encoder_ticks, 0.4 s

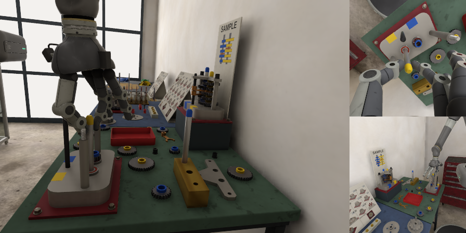R joints 68 27 26 134 -25 26 -77, 353 -244 160, 6 5 -100, 72 69 8, 12, tips 0 -18 175, 30 95 177, 0 17 178, -30 99 175. Torso joints 885. Base. Camera 356 -711 300, 37 89 -25, 93 -37 8
2817,2356,2348,3570,1761,2341,1175,12,0,-18,175,30,95,177,0,17,178,-30,99,175,885,0,0,2048

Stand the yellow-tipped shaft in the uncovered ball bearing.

2829,2341,2362,3572,1769,2357,1162,20,0,-22,174,30,99,175,0,21,177,-30,102,173,886,0,0,2048
